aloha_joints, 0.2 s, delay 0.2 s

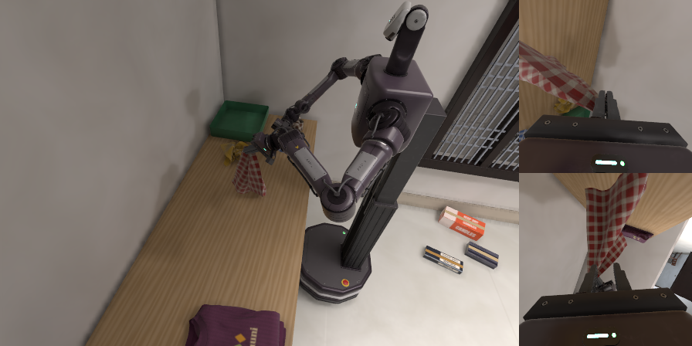R joints 44 62 -88 96 5 35 24, 477 -102 292, 32 93 -19, -88 21 -44, 29. L joints 48 58 -61 123 -35 -51 26, 560 139 406, 79 -17 -59, 61 17 78, 2. Torso joints 937. Base. Camera 347 992 1145, 13 -70 -70, -98 -20 2
[0.841, 1.016, -1.065, 2.146, -0.615, -0.889, 0.459, 0.02, 0.764, 1.081, -1.540, 1.676, 0.092, 0.607, 0.424, 0.26, 0.937, 0.000, 0.000, 0.000]

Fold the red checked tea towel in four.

[0.917, 0.888, -0.978, 2.147, -0.991, -1.016, 0.644, 0.00, 0.584, 1.060, -1.500, 1.727, 0.248, 0.435, 0.574, 0.26, 0.937, 0.000, 0.000, 0.000]
